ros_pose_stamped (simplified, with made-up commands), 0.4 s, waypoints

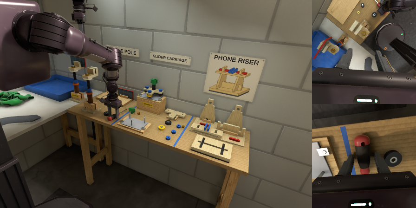R 534 -69 21, 0 0 -100, 2 100 0, 50. L 543 138 517, 0 -1 -100, -80 -60 0, 55. Base. Camera -313 -772 649, 81 38 -44, 44 -90 5
right_pose: {position: {x: 0.5340, y: -0.0694, z: 0.0213}, orientation: {x: -0.012, y: -1.000, z: 0.001, w: 0.002}}
right_gripper: {position: 0.0496}
left_pose: {position: {x: 0.5431, y: 0.1381, z: 0.5169}, orientation: {x: 0.895, y: -0.446, z: 0.003, w: 0.003}}
left_gripper: {position: 0.0552}
base: {forward: 0.0000, left: 0.0000, turn_left: 0.000}

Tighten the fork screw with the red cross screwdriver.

right_pose: {position: {x: 0.5343, y: -0.0695, z: 0.0163}, orientation: {x: -0.016, y: -1.000, z: 0.003, w: 0.000}}
right_gripper: {position: 0.0002}
left_pose: {position: {x: 0.5430, y: 0.1379, z: 0.5169}, orientation: {x: 0.895, y: -0.446, z: 0.003, w: 0.003}}
base: {forward: -0.0001, left: 0.0001, turn_left: 0.000}
